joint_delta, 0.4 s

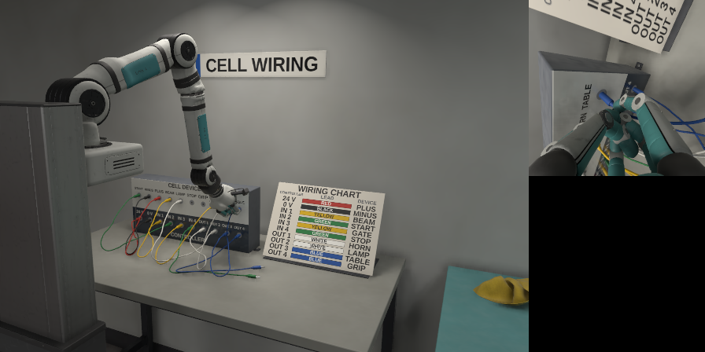R joints 11 60 111 -9 -38 -142, 663 -93 177, 73 -4 -69, -52 62 -59, 16, tips 0 28 98, 5 -3 141, -7 -11 122, -4 5 141, -26 -8 109. Torso joints 953. Base. Camera -722 -874 643, 89 42 -20, 43 -90 1

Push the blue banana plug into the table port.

R502500508499488498501t500499502i491502495m498498496r506491492l500500500 B500500500
